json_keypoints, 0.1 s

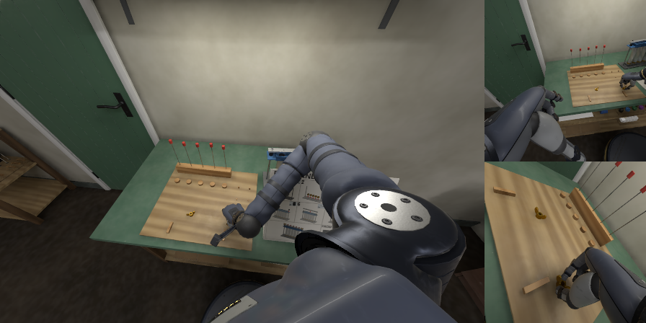R 365 -161 23, 1 0 -100, 100 -8 1, 3, tips 16 33 124, 16 58 125, 6 44 72, -10 40 63, -21 39 57. L 400 341 332, -25 -43 -87, -87 50 0, 72, tips 15 12 123, 16 -105 124, 6 -43 74, -10 -40 66, -22 -39 60. Base. Head -35 47. Camera 115 -45 690, 56 -39 -73, -57 -82 0
{"right": {"points": [364.5, -161.0, 142.6, 353.7, -160.3, 22.5, 376.8, -162.0, 22.7], "thumb": [15.6, 33.0, 123.9], "index": [15.9, 58.3, 125.0], "middle": [6.3, 44.2, 71.8], "ring": [-9.7, 39.9, 63.3], "little": [-20.9, 38.8, 57.4]}, "left": {"points": [430.0, 392.7, 436.5, 360.6, 363.9, 332.3, 440.1, 318.3, 332.3], "thumb": [15.1, 12.3, 123.0], "index": [15.5, -105.5, 123.8], "middle": [5.9, -43.3, 74.0], "ring": [-10.2, -40.1, 66.4], "little": [-21.7, -38.9, 60.0]}, "base": [0.0, 0.0, 0.000], "head": [-0.609, 0.820]}

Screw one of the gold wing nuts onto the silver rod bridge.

{"right": {"points": [365.2, -161.9, 160.6, 355.6, -161.4, 40.6, 375.6, -162.9, 40.6], "thumb": [16.5, 45.6, 120.2], "index": [17.7, 46.0, 120.7], "middle": [6.3, 44.2, 68.8], "ring": [-9.8, 40.0, 61.3], "little": [-20.0, 38.8, 55.3]}, "left": {"points": [430.1, 392.7, 436.8, 360.8, 363.8, 332.6, 440.1, 318.3, 332.6], "thumb": [15.0, 12.0, 123.1], "index": [15.7, -105.7, 124.2], "middle": [5.9, -43.3, 73.9], "ring": [-10.2, -40.2, 66.2], "little": [-21.6, -39.0, 60.2]}, "base": [0.0, 0.1, 0.000]}
